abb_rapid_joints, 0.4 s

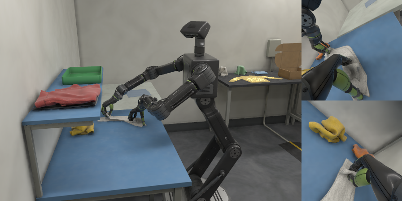R joints 67 34 -87 71 41 -43 53, 648 -197 857, 9 0 -100, 99 7 9, 2, tips 16 41 123, 21 58 125, 4 59 124, -12 55 122, -28 56 109. L joints 55 15 -87 94 35 -53 35, 423 -100 836, 1 -2 -100, -61 79 -2, 96, tips 15 13 123, 21 -105 125, 4 -107 125, -13 -107 122, -28 -105 102. Torso joints 476. Base. Camera 446 1651 1574, -6 -95 -31, -100 7 -1
T_ROB_R: MoveAbsJ [67.0,33.7,-87.1,70.5,41.1,-43.0,52.8], vmax, fine, tool0;
T_ROB_R: g_MoveTo 2.1;
T_ROB_R: Set_thumb [15.7,41.3,123.0];
T_ROB_R: Set_index [21.2,57.6,125.0];
T_ROB_R: Set_middle [4.4,59.2,124.4];
T_ROB_R: Set_ring [-12.4,54.9,121.7];
T_ROB_R: Set_little [-28.0,56.3,108.9];
T_ROB_L: MoveAbsJ [55.4,14.7,-87.0,94.5,35.2,-53.5,35.0], vmax, fine, tool0;
T_ROB_L: g_MoveTo 96.0;
T_ROB_L: Set_thumb [15.1,12.8,122.8];
T_ROB_L: Set_index [21.0,-104.8,124.5];
T_ROB_L: Set_middle [4.0,-107.0,125.2];
T_ROB_L: Set_ring [-12.8,-106.9,121.8];
T_ROB_L: Set_little [-28.4,-104.5,102.1];
Set_torso [476.4];
Set_base [0.0,0.0,0.0];

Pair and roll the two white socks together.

T_ROB_R: MoveAbsJ [64.8,36.8,-84.8,76.8,29.7,-42.5,60.6], vmax, fine, tool0;
T_ROB_R: g_MoveTo 0.0;
T_ROB_R: Set_thumb [16.7,51.3,119.0];
T_ROB_R: Set_index [20.3,51.7,122.8];
T_ROB_R: Set_middle [4.5,57.0,123.6];
T_ROB_R: Set_ring [-12.4,53.9,121.7];
T_ROB_R: Set_little [-28.0,55.3,108.9];
T_ROB_L: MoveAbsJ [55.4,14.6,-87.0,94.3,35.4,-53.5,34.9], vmax, fine, tool0;
T_ROB_L: g_MoveTo 95.9;
T_ROB_L: Set_thumb [15.2,13.2,122.8];
T_ROB_L: Set_index [21.1,-106.8,124.0];
T_ROB_L: Set_middle [4.1,-106.0,124.8];
T_ROB_L: Set_ring [-12.7,-106.8,121.8];
T_ROB_L: Set_little [-28.2,-104.4,102.4];
